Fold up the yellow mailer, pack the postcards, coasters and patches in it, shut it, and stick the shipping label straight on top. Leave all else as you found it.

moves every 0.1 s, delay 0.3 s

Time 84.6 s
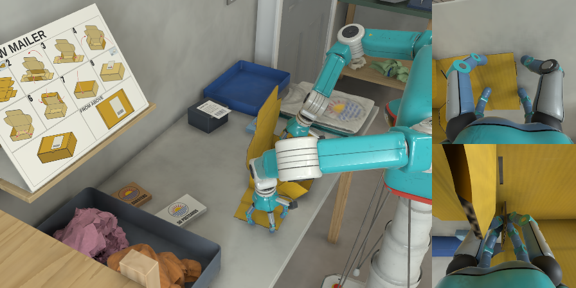C536 R566756602464592515412472462000t500495623i509500622m500507622r492500622e621675648 L542760515512599511521508403075t500544623i544500623m500455623r453500623e548659457

Lr503500501
L501502503501501498500
L502502504r504500501
L503502506r505500501
hold
Lr507500501
Lr508500501
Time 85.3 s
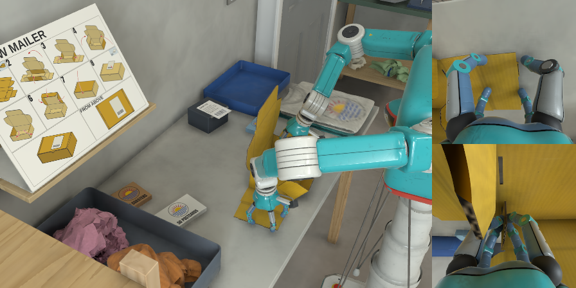C536 R566756602464592515412472462000t500495623i509500622m500507622r492500622e621675648 L542760515512599510521508403075t500544623i544500623m500455623r452500623e547659458

hold
L502501505r509500500
L502498506504502495500r510500500
L502494506507501493500r511500500
L501490506509501493500r512500500
L500488505511501492500r514500500
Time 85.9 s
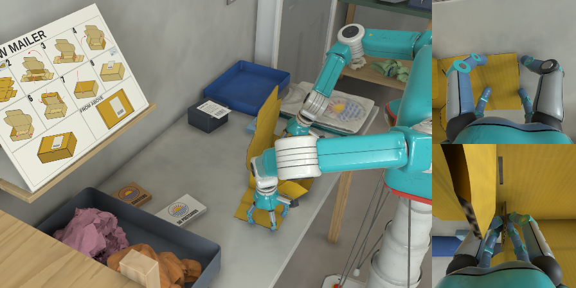C536 R566756602464592515412472462000t500495623i509500622m500507622r492500622e621675648 L542760515511599510522507403075t500544623i544500623m500455623r451500623e547659458

L500487505513502491500r515500499
L501487506514502491500r517500499
L501488507514501491500
L501489507513501491500r519500498
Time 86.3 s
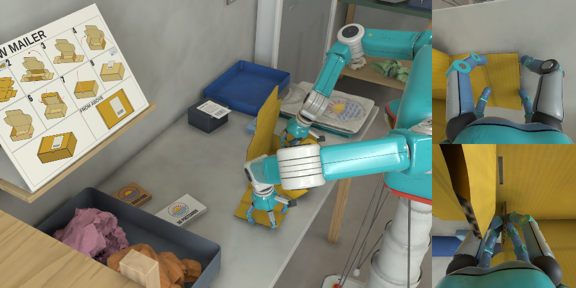C536 R566756602464592515412472462000t500495623i509500622m500507622r492500622e621675648 L542757515520596520524515404075t500544623i544500623m500455623r449500624e549661451

L502491508512502494500r520500498
L504493508511502497500r520500498
L506497508508502501500r519500498e503501493
L507500508506501504500r519500498
